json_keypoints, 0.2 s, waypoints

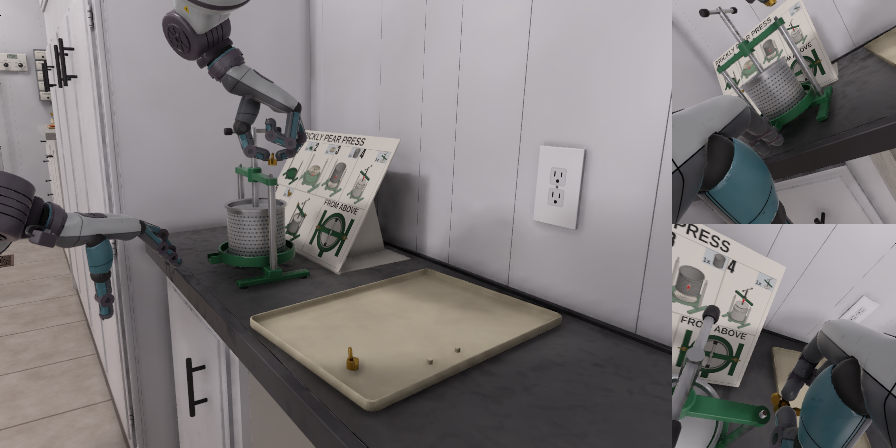R 643 -25 234, 0 -1 -100, 95 -33 1, 1, tips 24 42 133, 27 72 136, 9 56 79. L 405 0 37, 34 16 -93, -84 -39 -38, 119, tips 21 14 152, 30 -130 154, 6 -130 154. Camera 315 -884 338, 46 86 -23, 88 -47 0
{"right": {"points": [642.0, -24.1, 354.4, 632.5, -22.0, 234.3, 652.5, -28.8, 234.5], "thumb": [24.2, 42.5, 133.3], "index": [26.9, 71.9, 135.7], "middle": [8.6, 56.1, 78.6]}, "left": {"points": [363.3, -18.3, 147.8, 346.4, -26.9, 10.4, 462.9, 27.8, 63.0], "thumb": [21.4, 13.6, 151.9], "index": [29.9, -129.7, 153.6], "middle": [5.8, -130.2, 154.5]}}

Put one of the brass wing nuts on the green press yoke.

{"right": {"points": [642.8, -15.7, 346.6, 633.2, -13.0, 226.6, 652.5, -18.3, 226.6], "thumb": [24.5, 45.6, 131.8], "index": [27.8, 68.6, 133.2], "middle": [8.6, 55.6, 79.3]}, "left": {"points": [363.5, -18.5, 147.4, 346.5, -27.1, 10.1, 463.1, 27.5, 62.5], "thumb": [21.3, 13.5, 151.9], "index": [29.9, -129.6, 153.6], "middle": [5.8, -130.1, 154.5]}}
